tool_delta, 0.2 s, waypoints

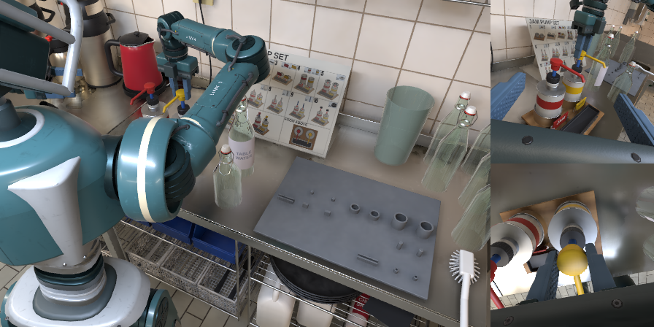R -193 594 955, 0 100 1, 90 0 -44, 32. L -497 546 940, 98 11 16, 16 0 -99, 110. Base. Camera 819, 0 68 73, 100 0 0

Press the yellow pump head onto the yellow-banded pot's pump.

R500500504500500500468 L500500500500500500500
